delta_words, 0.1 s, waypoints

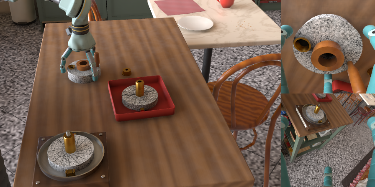R -353 462 410, 59 39 70, 77 -1 -64, 142, tips 0 -82 147, 71 41 147, -71 41 147. L -206 701 1171, 0 100 0, 39 0 92, 134, tips 0 75 147, 65 -38 147, -65 -38 147. Base. Camera 1589, 0 57 82, 100 0 0

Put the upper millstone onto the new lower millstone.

R right 0 tipaway 0 L down 3 near 1 tipaway 0 close 1t500500500i500500500m500500500 B500500501
